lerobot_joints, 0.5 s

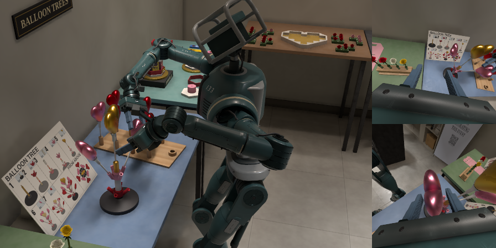R joints 99 34 -103 103 -39 43 -97, 406 42 317, -20 78 -59, 69 54 48, 57. L joints 58 113 -36 113 -55 56 -17, 401 426 482, 72 -32 -62, -40 -91 0, 57. Torso joints 434. Base. Camera 239 1537 1217, -2 -86 -51, -100 1 1
{"right_j1.pos": 98.7, "right_j2.pos": 34.0, "right_j3.pos": -102.7, "right_j4.pos": 102.6, "right_j5.pos": -39.4, "right_j6.pos": 43.1, "right_j7.pos": -96.9, "right_grip.pos": 52, "left_j1.pos": 58.1, "left_j2.pos": 112.6, "left_j3.pos": -36.4, "left_j4.pos": 113.2, "left_j5.pos": -55.4, "left_j6.pos": 56.5, "left_j7.pos": -16.8, "left_grip.pos": 52, "t1.pos": 434.4, "forward.pos": 0.0, "left.pos": 0.0, "turn_left.pos": 0.0}

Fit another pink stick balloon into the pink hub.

{"right_j1.pos": 100.3, "right_j2.pos": 42.6, "right_j3.pos": -104.7, "right_j4.pos": 99.2, "right_j5.pos": -37.1, "right_j6.pos": 49.5, "right_j7.pos": -97.3, "right_grip.pos": 52, "left_j1.pos": 58.0, "left_j2.pos": 112.5, "left_j3.pos": -36.2, "left_j4.pos": 113.2, "left_j5.pos": -55.5, "left_j6.pos": 56.6, "left_j7.pos": -16.7, "left_grip.pos": 52, "t1.pos": 433.9, "forward.pos": 0.0, "left.pos": 0.0, "turn_left.pos": 0.0}
